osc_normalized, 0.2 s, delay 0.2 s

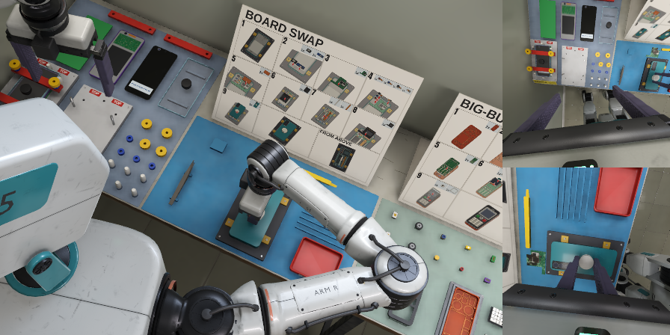R 359 -282 890, 0 0 -100, -97 23 0, 34. L 428 105 1168, 0 0 -100, 0 -100 0, 128. Base. Camera -85 -278 2031, 43 2 -90, 20 -98 7

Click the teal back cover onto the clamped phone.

[0.000, 0.003, -0.039, 0.000, 0.000, 0.000, 1.00, 0.000, 0.000, 0.000, 0.000, 0.000, 0.000, -1.00, 0.000, 0.000, 0.000]
